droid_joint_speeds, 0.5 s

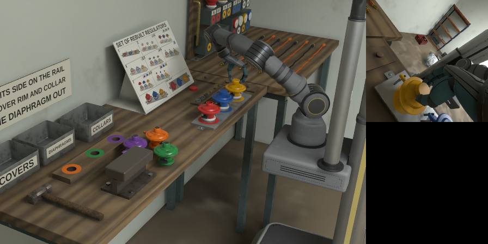R joints 153 -51 108 77 19 109 128, 408 -145 91, 0 0 -100, -99 -14 0, 26, tips 13 19 104, 19 58 105, 5 59 104. Torso joints 405. Base. Camera -254 1806 850, 38 -82 -42, -90 -43 4

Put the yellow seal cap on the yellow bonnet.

[0.01, 0.04, 0.04, 0.00, -0.02, 0.00, 0.04, 0.66, -0.003, -0.043, 0.013, 0.002, 0.024, 0.007, 0.001, 0.022, 0.008, 0.000, 0.000, 0.000, 0.000]
